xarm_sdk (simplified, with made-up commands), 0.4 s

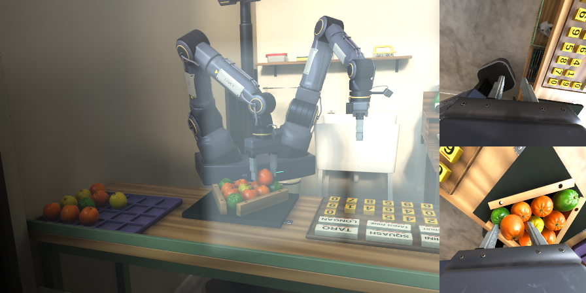R 433 -76 97, 0 0 -100, 30 -96 0, 61. L 374 282 182, 0 0 -100, 88 -47 0, 36. Base. Camera 1615 -421 443, -97 17 -20, 18 98 -5
right.set_servo_cartesian([433.2, -76.2, 96.6, -180.0, 0.0, 17.2])
right.set_gripper_position(472)
left.set_servo_cartesian([374.5, 282.0, 182.4, -179.8, 0.1, 61.9])
left.set_gripper_position(280)
base.move(0.0, 0.0, 0.0)

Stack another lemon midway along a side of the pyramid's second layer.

right.set_servo_cartesian([432.0, -79.4, 117.0, -180.0, -0.1, 17.2])
